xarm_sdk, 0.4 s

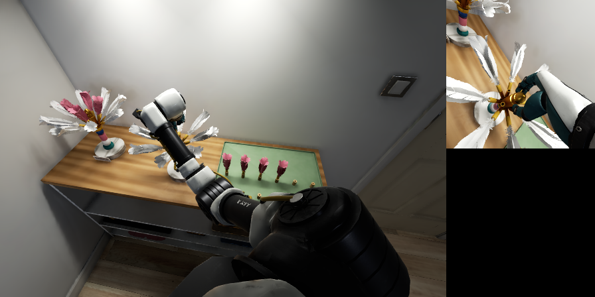R 589 -331 1053, -1 0 -100, 88 -47 -1, 28, tips 15 26 124, 24 68 125, 7 69 125, -10 43 56, -22 42 50. Base. Head -46 46. Camera 49 -61 1552, 48 -50 -72, -72 -70 0
arm.set_servo_cartesian([588.6, -330.7, 1053.3, -179.7, 0.2, 62.2])
arm.set_gripper_position(247)
arm.move_thumb(15.4, 25.7, 123.8)
arm.move_index(24.3, 67.9, 125.5)
arm.move_middle(6.5, 69.2, 124.8)
arm.move_ring(-10.0, 43.3, 55.7)
arm.move_little(-21.8, 41.8, 50.5)
base.move(0.0, 0.0, 0.0)
head.move(-45.7, 45.9)

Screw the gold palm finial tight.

arm.set_servo_cartesian([588.6, -331.5, 1053.6, -179.4, -0.1, 112.3])
arm.set_gripper_position(243)
arm.move_thumb(15.2, 25.5, 123.9)
arm.move_index(24.2, 67.3, 125.3)
arm.move_middle(6.5, 69.7, 124.8)
arm.move_ring(-10.4, 42.8, 55.7)
arm.move_little(-21.4, 41.5, 51.1)
base.move(0.0, 0.2, 0.0)
